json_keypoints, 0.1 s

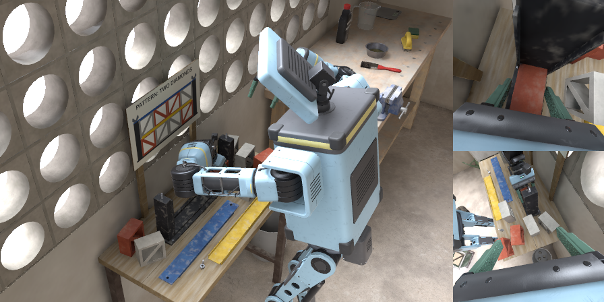R 401 -284 313, 10 56 -82, 99 -17 0, 110. L 460 -41 87, 1 -54 -84, -100 0 -1, 68. Base. Camera -417 1314 1453, 41 -67 -62, -85 -53 1
{"right": {"points": [389.9, -351.5, 411.5, 337.3, -272.8, 313.2, 465.4, -294.8, 313.0]}, "left": {"points": [458.8, 23.1, 188.4, 415.6, -41.2, 86.8, 503.5, -41.1, 87.4]}, "base": [0.0, 0.0, 0.000]}

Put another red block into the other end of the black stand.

{"right": {"points": [389.8, -351.6, 411.8, 337.3, -272.9, 313.5, 465.4, -294.8, 313.3]}, "left": {"points": [458.6, 26.8, 194.0, 415.4, -37.4, 92.3, 503.3, -37.3, 92.9]}, "base": [0.1, 0.0, 0.000]}
